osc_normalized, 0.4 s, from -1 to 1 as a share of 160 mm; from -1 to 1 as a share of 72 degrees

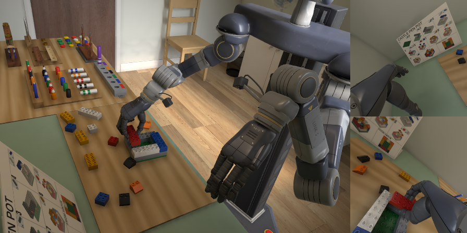R 479 -267 86, 1 0 -100, 96 -29 1, 26, tips 15 25 124, 24 66 126, 6 66 125, -10 42 56, -22 42 51. L 547 187 287, 0 0 -100, -100 0 0, 96, tips 15 12 123, 21 -106 124, 4 -106 125, -13 -107 122, -28 -104 102. Base. Camera 962 393 718, -61 -57 -55, -74 66 12

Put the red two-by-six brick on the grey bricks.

[-0.010, -0.015, -0.020, 0.008, 0.001, -0.004, 0.77, 0.000, 0.000, 0.000, 0.000, 0.000, 0.000, 0.000, 0.000, 0.000, 0.000, 0.000, 0.000, 0.000, 0.000, 0.000, 0.000, 0.000, 0.000, 0.000, 0.000, 0.000, -1.00, 0.000, 0.000, 0.000, 0.000, 0.000, 0.000, 0.000, 0.000, 0.000, 0.000, 0.000, 0.000, 0.000, 0.000, 0.000, 0.000, 0.000, 0.000]
